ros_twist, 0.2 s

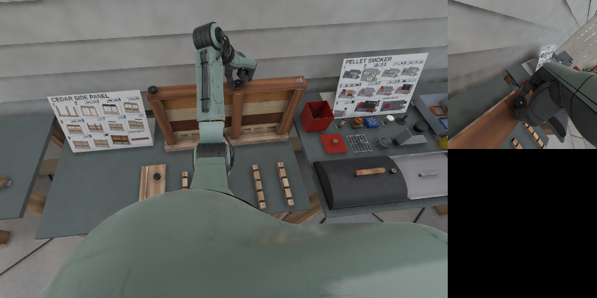R 663 -339 1091, 0 -1 -100, 9 -100 1, 15, tips 17 32 148, 22 79 150, 8 54 75, -13 52 67. Base. Head -24 60. Camera 93 -27 1688, 46 -20 -87, -40 -92 0

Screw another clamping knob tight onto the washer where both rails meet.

twist: {linear: {x: 0.000, y: 0.000, z: 0.000}, angular: {x: 0.00, y: 0.00, z: 0.00}}
gripper: {position: 0.000}
thumb: {thumb_x: 0.000, thumb_y: 0.000, thumb_z: 0.000}
index: {index_x: 0.000, index_y: 0.000, index_z: 0.000}
middle: {middle_x: 0.000, middle_y: 0.000, middle_z: 0.000}
ring: {ring_x: 0.000, ring_y: 0.000, ring_z: 0.000}
cmd_vel: {linear: {x: 0.000, y: 0.000}, angular: {z: 0.00}}
head: {pan: 0.00, tilt: 0.00}
